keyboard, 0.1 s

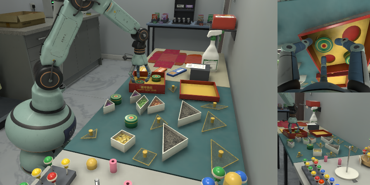R 4 473 1142, 0 100 0, 78 0 62, 68, tips 0 -43 147, 36 21 146, -36 21 146. Base. Camera 537, 0 44 90, 100 0 0

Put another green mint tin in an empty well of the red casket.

> r9 s6 z3
